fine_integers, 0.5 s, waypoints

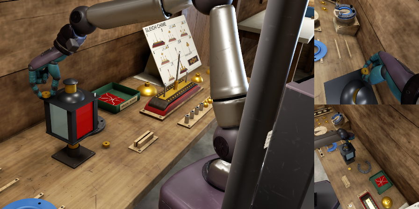R 545 266 232, -1 0 -100, 49 87 0, 9, tips 10 29 125, 20 62 125, 7 45 70, -10 42 61, -21 40 56. Camera -295 596 665, 65 -60 -46, -64 -76 8
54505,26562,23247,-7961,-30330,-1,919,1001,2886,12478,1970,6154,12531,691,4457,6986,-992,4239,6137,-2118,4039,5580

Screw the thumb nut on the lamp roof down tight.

54500,26531,23213,-7977,-30328,13,1633,1561,2411,12474,1670,6706,12524,691,4453,6905,-995,4233,6136,-2079,4045,5593
